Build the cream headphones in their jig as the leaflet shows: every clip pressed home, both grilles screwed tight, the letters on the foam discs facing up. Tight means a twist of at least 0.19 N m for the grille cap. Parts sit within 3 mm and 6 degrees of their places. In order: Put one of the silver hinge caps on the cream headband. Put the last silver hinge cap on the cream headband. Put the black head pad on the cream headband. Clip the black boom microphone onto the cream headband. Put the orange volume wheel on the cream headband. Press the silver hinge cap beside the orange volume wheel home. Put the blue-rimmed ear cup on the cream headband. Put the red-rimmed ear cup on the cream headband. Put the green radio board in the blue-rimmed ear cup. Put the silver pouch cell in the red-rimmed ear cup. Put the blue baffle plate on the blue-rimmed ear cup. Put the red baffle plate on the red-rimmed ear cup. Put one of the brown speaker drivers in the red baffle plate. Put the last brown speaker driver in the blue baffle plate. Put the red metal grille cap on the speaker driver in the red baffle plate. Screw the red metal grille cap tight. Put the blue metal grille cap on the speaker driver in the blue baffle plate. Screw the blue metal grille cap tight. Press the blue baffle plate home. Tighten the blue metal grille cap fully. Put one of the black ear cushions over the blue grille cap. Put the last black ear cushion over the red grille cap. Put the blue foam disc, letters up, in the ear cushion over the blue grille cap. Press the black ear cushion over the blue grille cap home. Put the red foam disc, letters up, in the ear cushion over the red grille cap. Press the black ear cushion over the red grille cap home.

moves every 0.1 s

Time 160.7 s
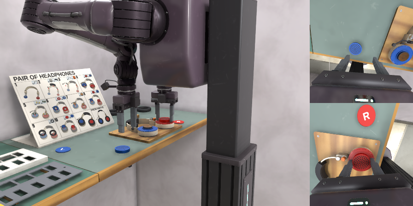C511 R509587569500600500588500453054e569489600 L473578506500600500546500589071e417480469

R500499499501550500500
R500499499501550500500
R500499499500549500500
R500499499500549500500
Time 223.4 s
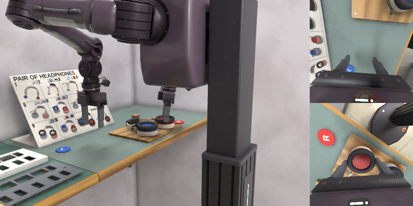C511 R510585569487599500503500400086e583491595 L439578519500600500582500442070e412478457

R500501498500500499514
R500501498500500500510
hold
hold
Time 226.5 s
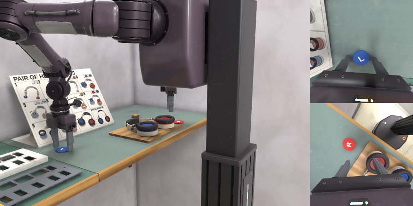C511 R516578584500600500504500400070e586489593 L414595505500600500582500443070e409485442

hold
hold
L501500499500500500460
L500500499500500500460
L500500499500500500460
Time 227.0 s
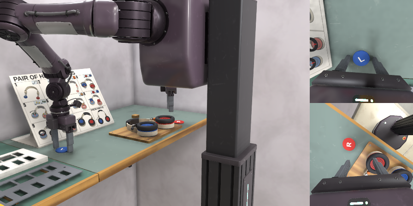C511 R516578584500600500504500400070e586489593 L413596505500600500582500443066e409486442

hold
L501499498500500500460
L501499498500500500490
L500499499500500500490
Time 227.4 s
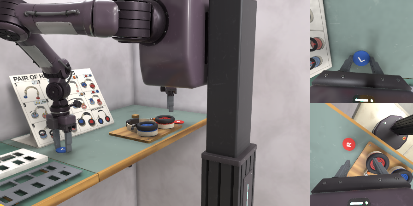C511 R516578584500600500504500400070e586489593 L414596504500600500582500443052e409486442

L500499499500500500490
hold
hold
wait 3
L506494501
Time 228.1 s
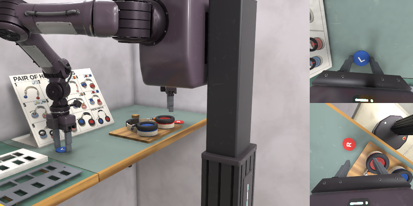C511 R516578584500600500504500400070e586489593 L414596505500600500582499443052e409486443

L513487505
L525485512e502493514
L537486517e503494521
L545488520e505496528
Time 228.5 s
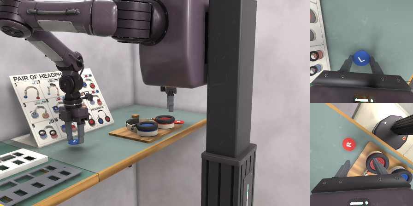C511 R516578584500600500504500400070e586489593 L426590511500600500582500443052e409483447

L547489521e507499532
L547489521e509502533
L547490521
L547490521
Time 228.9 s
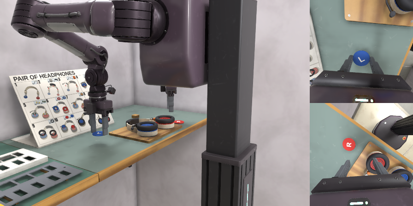C511 R516578584500600500504500400070e585489593 L444586520500600500582500443052e413483462

L548489521501501500500
L548490521
L547490521e525499539
L547489521e529489539
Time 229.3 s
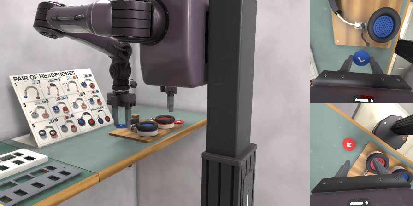C511 R516578584500600500504500400070e585489593 L468581531500600500581500442052e422483478

L546490521e532488537
L544492520e532498533
L541494518e530502528
L531499513e523503520
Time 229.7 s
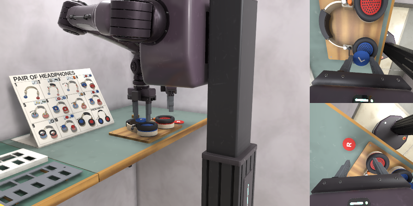C511 R516578584500600500504500400070e585489593 L486578540500600500581500442052e435481493

L519503508e516506513
L509505503
L503505500
L500503499
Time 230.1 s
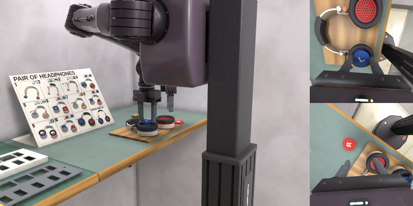C511 R516578584500600500504500400070e585489593 L490580542500600500581500442052e439483496

hold
hold
hold
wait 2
L500501498
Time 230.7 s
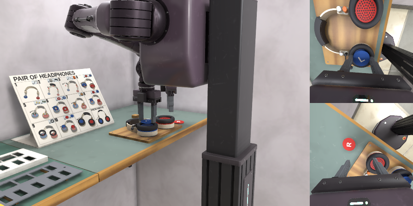C511 R516578584500600500504500400070e585489593 L490580542500600500581500442052e439483496

L500503498
L500505498
L500505498
L500503498
